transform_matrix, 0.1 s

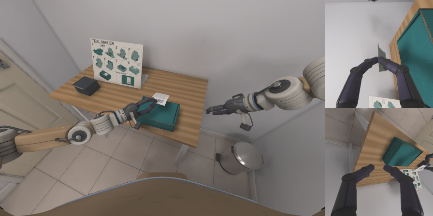R 375 -223 1040, 36 39 -85, -12 92 38, 21, tips 0 -19 146, 0 19 147. L 433 37 1042, 55 -83 -8, -5 7 -100, 0, tips 0 6 145, 0 -6 146. Base. Head 0 52. Camera 93 0 1433, 62 0 -79, 0 -100 0
right matrix: -0.926 -0.121 0.356 0.375 0.032 0.918 0.395 -0.223 -0.375 0.377 -0.847 1.040; gripper: 0.021; thumb: 0.000 -0.019 0.146; index: 0.000 0.019 0.147
left matrix: -0.832 -0.048 0.553 0.433 -0.555 0.069 -0.829 0.037 0.002 -0.996 -0.085 1.042; gripper: 0.000; thumb: 0.000 0.006 0.145; index: 0.000 -0.006 0.146
base: 0.000 0.000 0.000
head: 0.001 0.902

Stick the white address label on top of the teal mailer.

right matrix: -0.926 -0.121 0.357 0.376 0.032 0.918 0.395 -0.223 -0.376 0.377 -0.846 1.040; gripper: 0.014; thumb: 0.000 -0.015 0.144; index: 0.000 0.011 0.144
left matrix: -0.832 -0.048 0.553 0.432 -0.555 0.070 -0.829 0.037 0.001 -0.996 -0.085 1.029; thumb: 0.000 -0.003 0.141; index: 0.000 0.008 0.139
